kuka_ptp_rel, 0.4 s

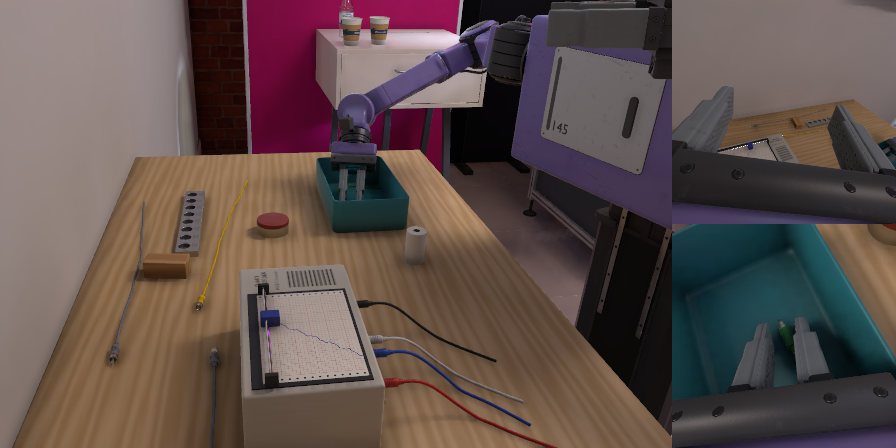R joints 96 122 57 119 106 61 -100, 323 -399 805, 36 61 -70, 86 -51 0, 24. L joints 147 102 66 141 97 37 -8, 429 197 1234, 71 -70 -7, -71 -71 -2, 94. Torso joints 700. Base. Camera 859 616 1297, -40 -81 -43, -90 43 3

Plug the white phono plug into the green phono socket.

R: PTP_REL {A1 -1.81, A2 5.81, A3 12.86, A4 3.38, A5 -1.86, A6 12.28, A7 0.54}
